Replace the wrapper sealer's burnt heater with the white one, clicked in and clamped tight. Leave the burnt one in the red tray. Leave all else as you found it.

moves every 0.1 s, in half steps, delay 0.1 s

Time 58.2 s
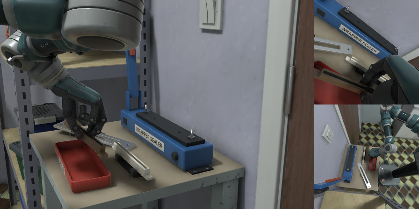C515 R462568443500600501592500539008t513536624i523558624m506561626r490543556l478542551e486500368

R490520497e500510503
hold
hold
hold
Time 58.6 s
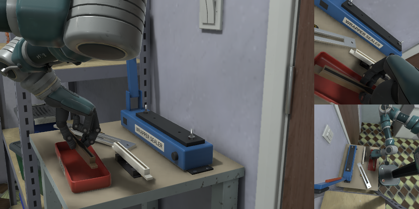C515 R460572442500600500592500538008t513536624i523558624m506560626r490543556l478542551e487502370

R500510503495512494500
R500522503493522488500
R496530505495522486500t502516495i499495499
R497530502496514491500
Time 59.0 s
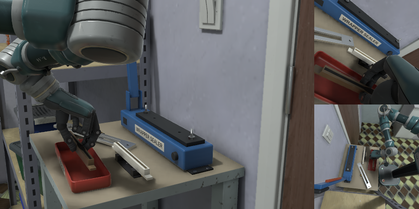C515 R460575442505600497595496529008t514536624i523558624m506560626r490543556l478542551e487506378

R497526500498508494500
R496520498i499493498
R497512500
hold
